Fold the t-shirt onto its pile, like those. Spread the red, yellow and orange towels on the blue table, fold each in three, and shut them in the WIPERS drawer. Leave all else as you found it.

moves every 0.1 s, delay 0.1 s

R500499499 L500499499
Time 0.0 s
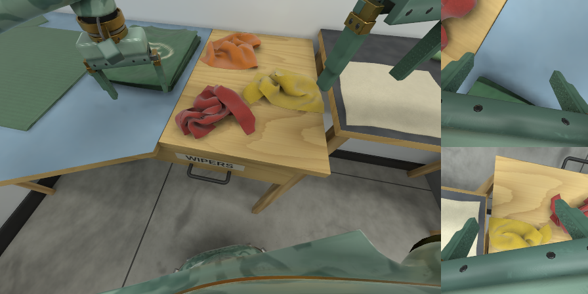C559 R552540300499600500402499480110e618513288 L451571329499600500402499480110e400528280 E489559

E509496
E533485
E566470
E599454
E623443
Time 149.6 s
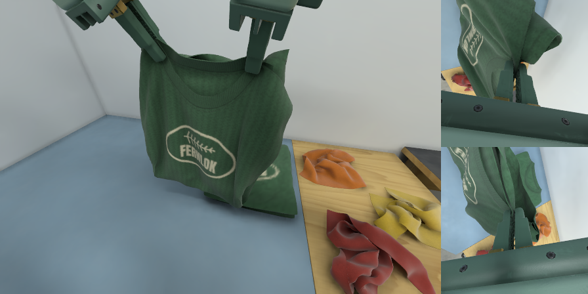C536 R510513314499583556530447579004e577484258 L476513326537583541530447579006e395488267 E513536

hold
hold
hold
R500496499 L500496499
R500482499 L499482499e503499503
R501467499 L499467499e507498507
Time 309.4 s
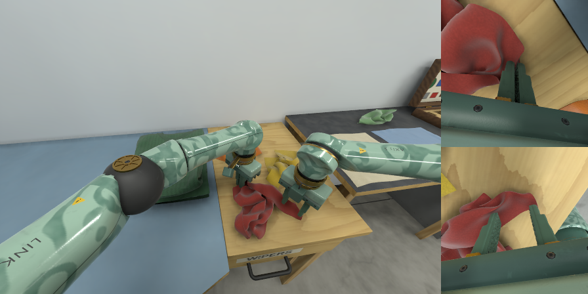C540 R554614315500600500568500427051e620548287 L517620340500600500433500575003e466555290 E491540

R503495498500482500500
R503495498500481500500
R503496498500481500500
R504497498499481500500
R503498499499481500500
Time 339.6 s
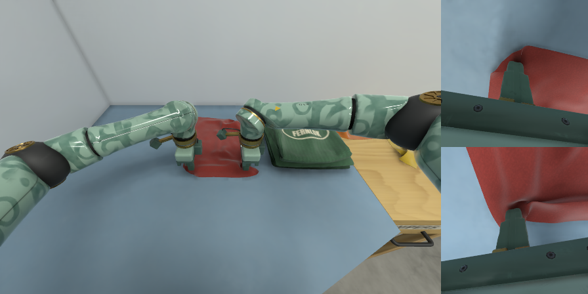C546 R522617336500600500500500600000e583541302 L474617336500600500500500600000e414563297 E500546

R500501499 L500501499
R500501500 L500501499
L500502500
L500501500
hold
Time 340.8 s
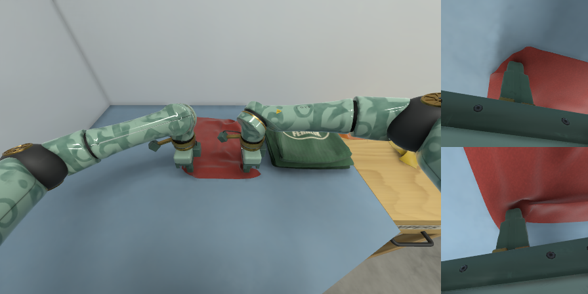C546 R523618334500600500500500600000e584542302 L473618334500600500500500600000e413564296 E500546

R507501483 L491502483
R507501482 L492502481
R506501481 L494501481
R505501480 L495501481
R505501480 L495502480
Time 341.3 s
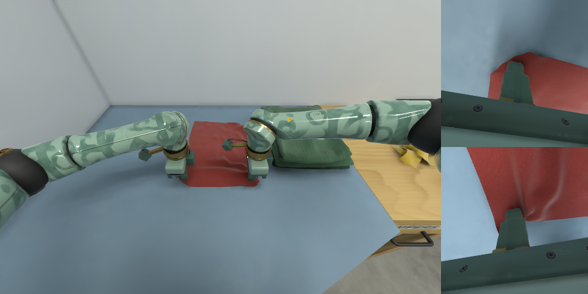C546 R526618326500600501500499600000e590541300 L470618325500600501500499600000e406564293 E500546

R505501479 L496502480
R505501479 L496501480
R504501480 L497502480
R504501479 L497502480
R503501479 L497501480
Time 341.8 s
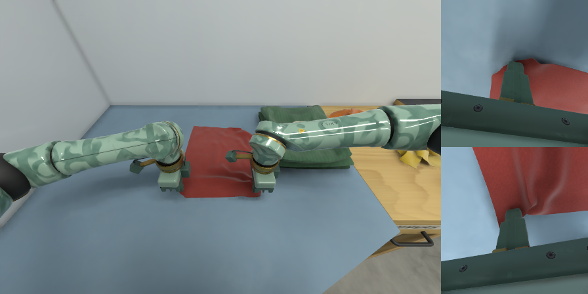C546 R528618315500600501500499600000e595541298 L468618315500600501500499600000e400563290 E500546

R503501479 L497501480
R502501480 L498502481
R502501481 L499502482
R501501484 L500501485
R501501488 L500501488
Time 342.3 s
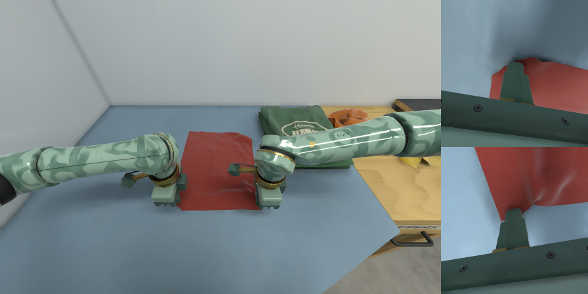C546 R529618304500600501500499600000e598541297 L467618305500600501500499600000e397563288 E500546

R501501492 L499502492
hold
hold
R500501499
hold
R501501498 L500501497
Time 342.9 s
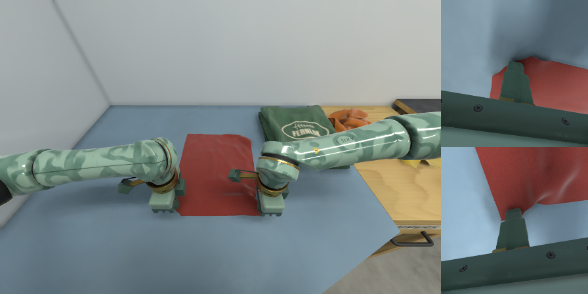C546 R529618301500600501500499600000e598542296 L467618302500600500500500600000e396563288 E500546

R502501495 L501501494
R503501490 L503501490
R504501486 L504501486
R505501483 L504501483
R505501480 L505501480
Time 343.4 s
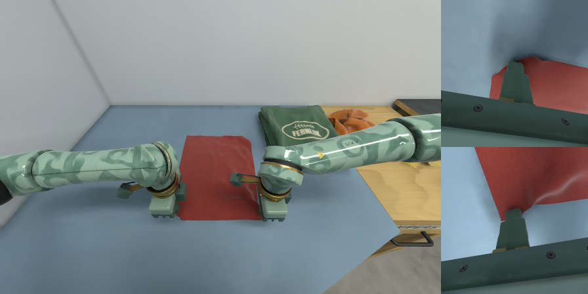C546 R530618297500600501500499600000e600542296 L468618298500600500499500600000e397563288 E500546

R505501480 L505501480
R505501481 L505501481
R505501484 L504501484
R504501488 L503501488
R502501493 L502501492
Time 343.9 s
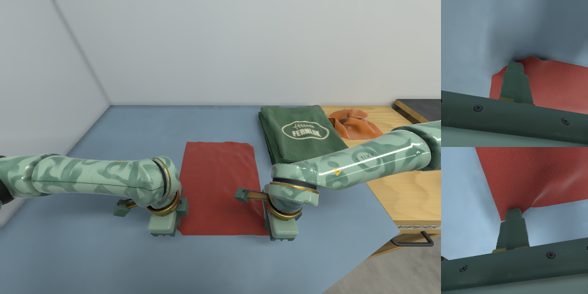C546 R533618288500600501500499600000e602543294 L470618289499600500499500600000e399563289 E500546

R501501497
hold
L500501499
hold
B496499500
B484496500
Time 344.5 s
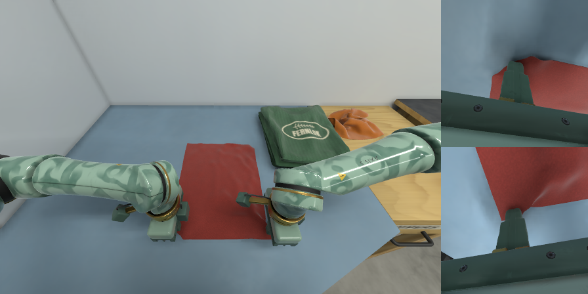C546 R533618286500600500500500600000e602543294 L470618287499600500500500600000e399563289 E500546

B469493500
B457489500
B451487500
B452488501
B458489501
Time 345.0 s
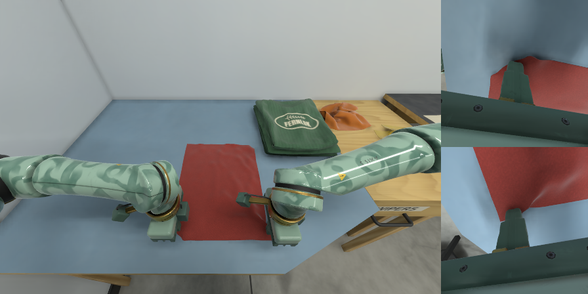C546 R533618286500600500500500600000e602543294 L470618287499600500500500600000e399563290 E500546

B470492500
B485496500
R500501502
hold
hold
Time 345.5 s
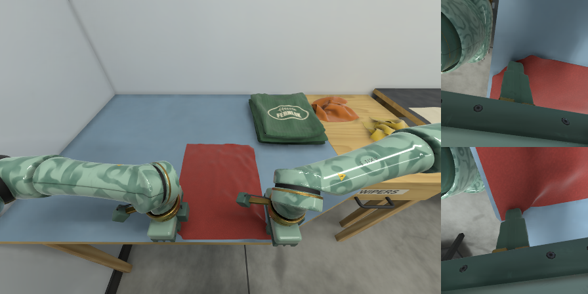C546 R533618286500600500500500600000e602543294 L470618287499600500500500600000e399563289 E500546

hold
R500500499 L500499499
hold
L499500500
L497501500
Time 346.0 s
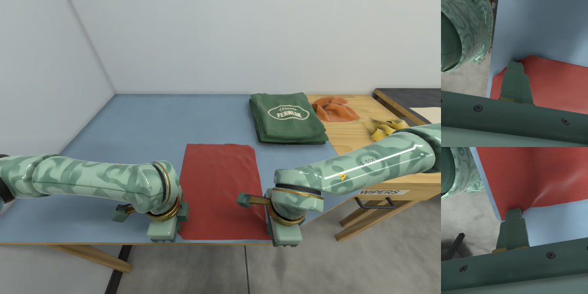C546 R533618285500600500500500600000e602543294 L470618287499600500500500600000e399563289 E500546

R500500500 L495501499
L492501498
L490501497
L488500497
L488501497
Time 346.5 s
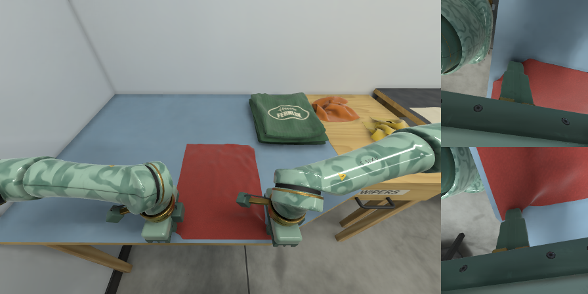C546 R533618286500600500500500600000e602543294 L467618286500600500500500600000e396563287 E500546

L487501497
L488500498
L489500498
L491500498
L493500498
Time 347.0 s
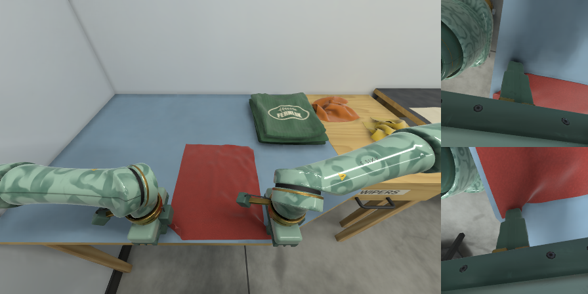C546 R533618286500600500500500600000e602543294 L461618285500600500499500600000e390562282 E500546

L495500499
hold
hold
hold
R500492500500500500540 L500492500500500500540
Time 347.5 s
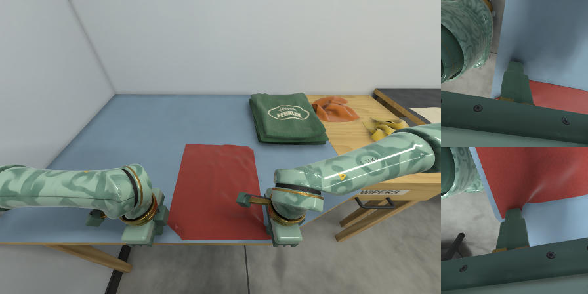C546 R533618286500600500500500600000e602543294 L459618285500600500500500600000e388562280 E500546

R500484500 L499484501
R501476501 L499475503
R501471503 L499469505
R501468506501500501500 L500467508501499500500
R502467509502500501500 L501467511501498500500
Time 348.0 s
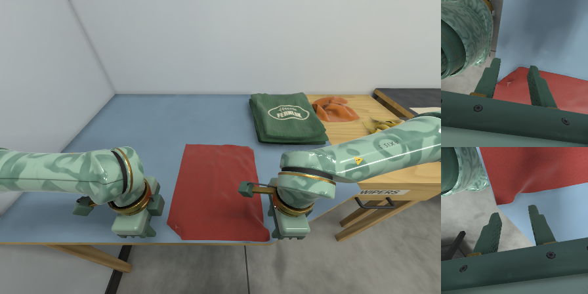C546 R534607287500600501500499600040e604537293 L459607286500600500499500600040e387554282 E500546

R503468513502500500500 L502468515502497500500
R504469517503500499500 L502469517502496500500
R505469522503500499500 L502470521502496499500
R506470527503500500500 L503471524502496499500
R507472531503500500500 L503473527501496500500
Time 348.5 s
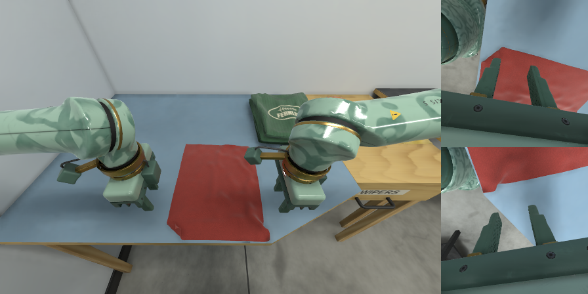C546 R536589296500600506500494600040e607526289 L459590296501600504493496600040e388541285 E500546

R509474535503500500500 L504475530502496500500
R510476540503500500500 L505477534502496500500e512491509
R510477543503500500500 L505480536502497500500
R510481542503500499500 L505484536502497500500
R509484540503500499500 L505487534502497500500
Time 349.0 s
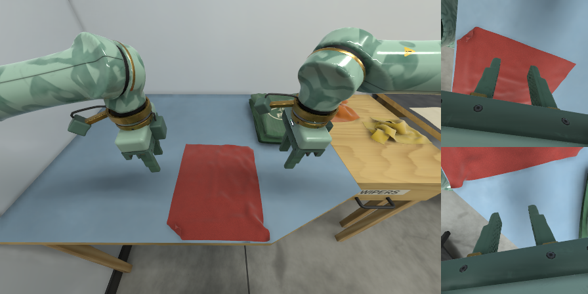C546 R541576317499599510500490599040e609519285 L462578314500600506486494599040e393534289 E500546

R508488533503501500500 L505491527502497500500
R506493524 L504494520502498500500
R503497513502500500500 L502497511
hold
hold
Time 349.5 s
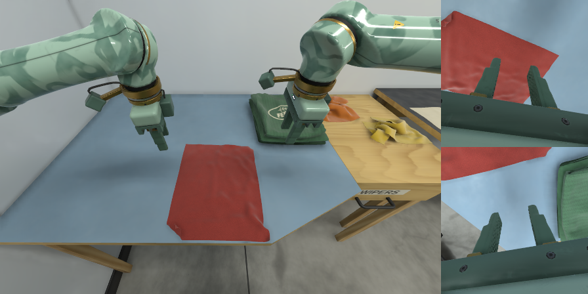C546 R543572330499599514500486599040e607517286 L464574325500600508483492598040e399532292 E500546

hold
hold
hold
R500499499 B500499500
B501494500
B503488500
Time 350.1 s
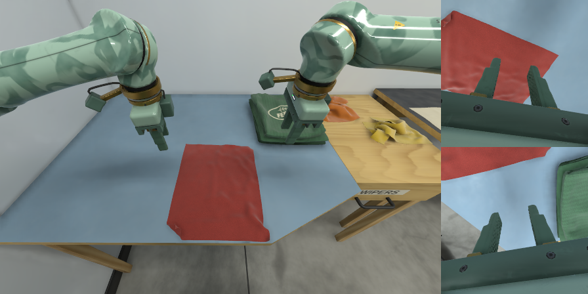C546 R544572330500599514500486599040e607517286 L464574325500600509483491598040e399532292 E500546

B505482500
B507475500
B509469500
B510464500
B511459499
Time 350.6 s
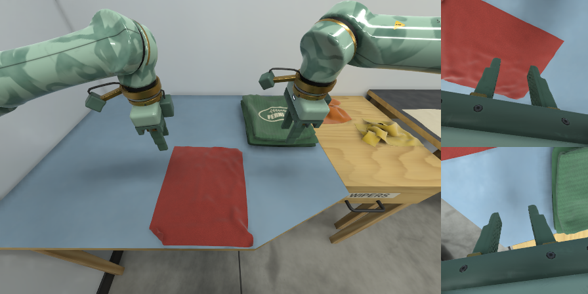C546 R544571330500599514500486599040e605517286 L464574325500600509483491598040e397532292 E500546

B513453499
B514448500
B515444500
B517441500
B518437500
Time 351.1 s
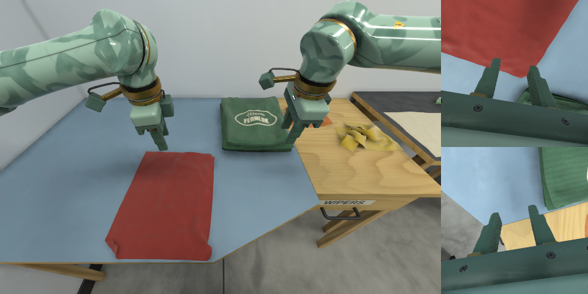C546 R544571330500599514500486599040e604517285 L464574325500600509483491598040e396532292 E500546

B518435499
B518432499
B519430499
B519430500
B520429500
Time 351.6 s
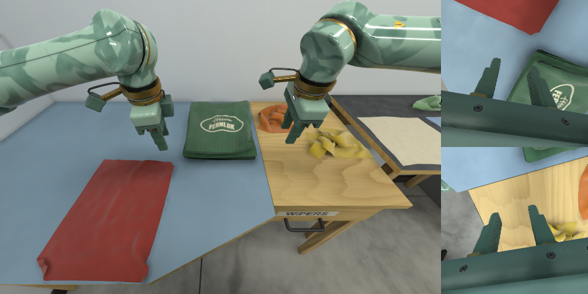C546 R544571330500599514500486599040e603517285 L464574325500600509483491598040e395532291 E500546

B520430499
B519430499
B518432500
B518434500
B518436499
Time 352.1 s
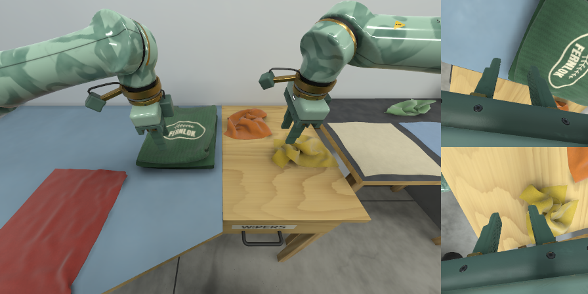C546 R543572330499599514500486599040e603517285 L464574325500600509483491598040e395532292 E500546

B517439500
B516443500
B515447499
B513451499
B512456500
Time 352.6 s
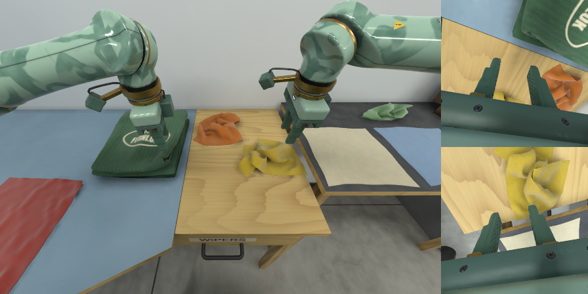C546 R543572330499599514500486599040e604517286 L464574325500600509483491598040e396532292 E500546

B511462500
B509467500
B507473500
B506479500
B504486500
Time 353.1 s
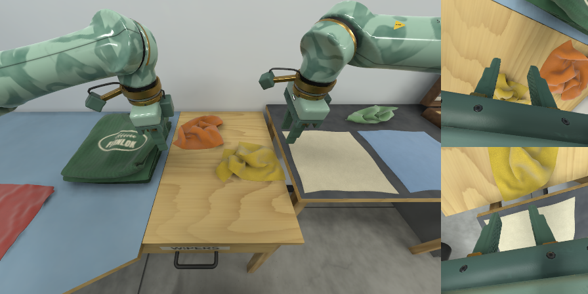C546 R543572330499599514500486599040e605517286 L464574325500600509483491598040e397532292 E500546

B502492500
hold
hold
hold
hold
